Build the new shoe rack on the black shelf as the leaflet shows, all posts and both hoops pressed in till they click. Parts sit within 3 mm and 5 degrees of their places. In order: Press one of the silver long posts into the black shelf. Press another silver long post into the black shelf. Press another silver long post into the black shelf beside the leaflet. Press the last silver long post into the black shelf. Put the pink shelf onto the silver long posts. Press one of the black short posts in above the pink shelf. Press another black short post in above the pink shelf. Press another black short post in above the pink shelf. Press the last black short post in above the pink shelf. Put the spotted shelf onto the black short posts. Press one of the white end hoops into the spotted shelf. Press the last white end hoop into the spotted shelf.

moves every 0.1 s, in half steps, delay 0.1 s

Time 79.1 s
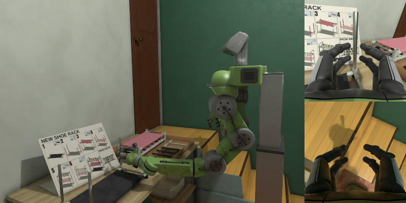C508 R631614722501583556600500498040t518472647i518528647m482528647r482472647e629596617 L455611561435500576576502565021t519518646i518482646m482482647r482518646e571604503

L524498486488518512500t500497500i500502500m500502500r500498500
L520498494482524514500t500490496i500515494m500515494r500485494
L518496498480526516500t500505503i500491504m500491504r500508504
L518496500480528518500m500493503
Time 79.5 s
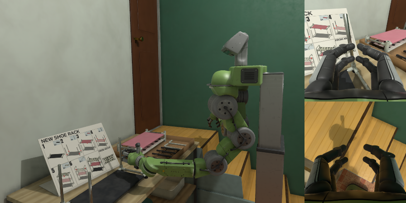C508 R631614722501583556600500498040t518472647i518528647m482528647r482472647e629596617 L461611559446504584584515553000t519509644i518494643m482494643r482507643e572604502

L518496502480528518500t500506503
L518496502480528516500
L518496502478528516500
L518496502478528518500
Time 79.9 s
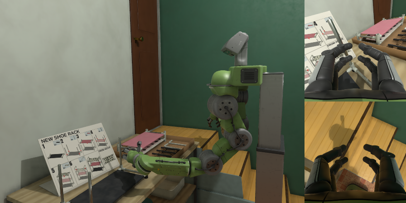C508 R631614722501583556600500498040t518472647i518528647m482528647r482472647e629596617 L465611560463511592589532532014t519515646i518485646m482485647r482515647e566603502

L518496504480528518500
L518496502480526518500
L518496502478526516500
L518496504478528516500
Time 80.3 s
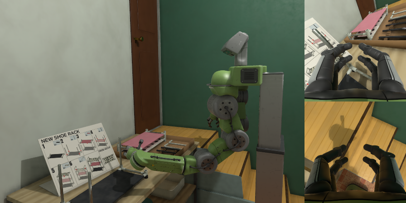C508 R631614722501583556600500498040t518472647i518528647m482528647r482472647e629596617 L469610561479522595588547509015t519515647i518485646m482485647r482515647e560602501

L518494506480528518500
L520494506480528518500
L522496508478528516500
L520496508478528516500
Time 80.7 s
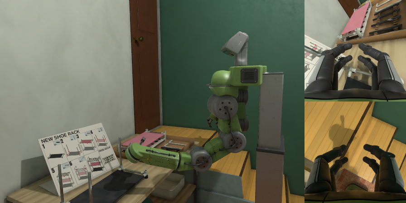C508 R631614722501583556600500498040t518472647i518528647m482528647r482472647e629596617 L473610562494535594580557484015t519515647i518485646m482485647r482515647e554599502

L520496508480526518500
L520496508480526518500
L520496508478528516500
L520496508478528516500
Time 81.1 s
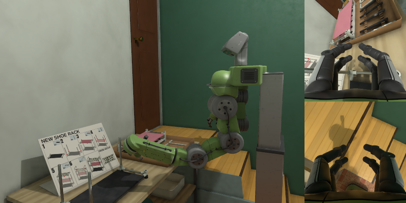C508 R631614722501583556600500498040t518472647i518528647m482528647r482472647e629596617 L478610564506549587568562461015t519515647i518485646m482485647r482515647e550596503

L522496510480528518500
L524498510480526518500
L524498510480526516500
L524498512478528516500
